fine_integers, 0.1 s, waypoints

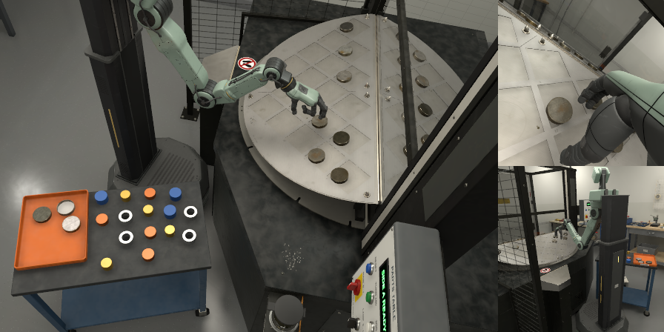R 712 99 1016, 21 4 -98, 97 13 21, 90, tips 20 1 149, 31 111 150, 8 111 150, -13 49 79. Base. Camera 842 -1142 2292, -15 56 -81, 92 39 9
71208,9856,101635,19789,22565,2553,9031,1952,136,14870,3081,11075,15019,837,11079,15017,-1347,4866,7936,0,0,0

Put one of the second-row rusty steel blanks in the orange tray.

74990,13324,102579,18945,23075,2853,9055,1957,143,14872,3084,11056,15020,831,11075,14972,-1345,4865,7946,93,3,-8
